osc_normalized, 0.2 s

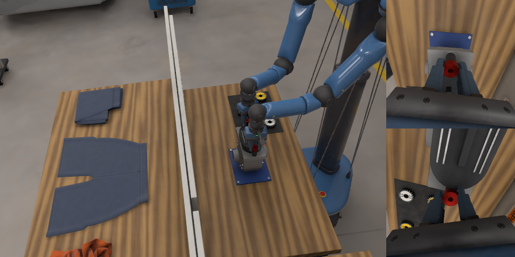R 519 -121 239, 0 0 -100, 100 -9 0, 28. L 610 34 239, 0 0 -100, 80 -60 0, 29. Base. Camera 1453 851 1582, -37 -59 -72, -80 59 -7

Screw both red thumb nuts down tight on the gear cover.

[0.002, 0.001, -0.001, 0.000, 0.000, -0.659, 1.00, 0.002, 0.000, -0.001, 0.000, 0.000, -0.657, 1.00, 0.000, 0.000, 0.000]
